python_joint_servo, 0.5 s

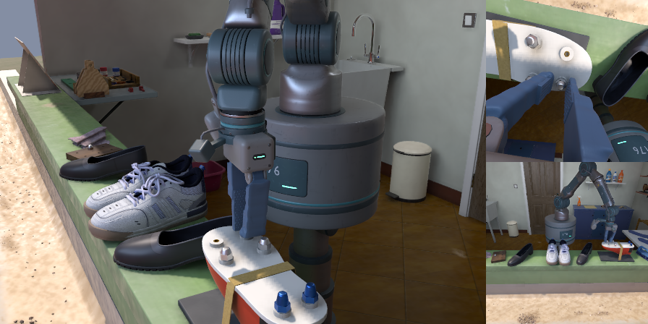R joints -20 38 104 0 38 -129, 541 189 144, -1 0 -100, -51 -86 1, 24. Torso joints 327. Base. Camera 1060 598 470, -74 -59 -33, -62 79 -1
arm.servo_j([-0.354, 0.669, 1.816, 0.003, 0.662, -2.257])
arm.gripper.move(0.024)
torso.move(0.327)
base.move(0.000, 0.000, 0.000)

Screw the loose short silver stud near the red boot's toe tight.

arm.servo_j([-0.356, 0.684, 1.794, 0.001, 0.675, -2.632])
arm.gripper.move(0.010)
